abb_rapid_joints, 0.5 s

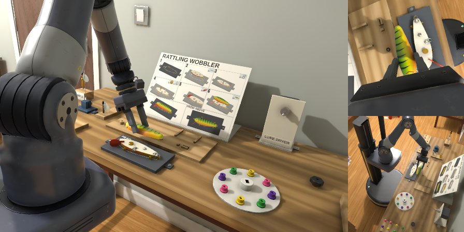R joints -29 40 102 149 -53 135, 415 94 65, 5 -44 -89, -99 -12 1, 45. Torso joints 477. Base. Camera -111 -426 421, 75 54 -38, 61 -79 9
MoveAbsJ [-29.2,40.2,102.2,148.8,-52.8,134.5], vmax, fine, tool0;
g_MoveTo 45.3;
Set_torso [477.3];
Set_base [0.0,0.0,0.0];

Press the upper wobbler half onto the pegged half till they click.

MoveAbsJ [-29.4,37.3,110.0,146.7,-48.7,138.0], vmax, fine, tool0;
g_MoveTo 35.3;
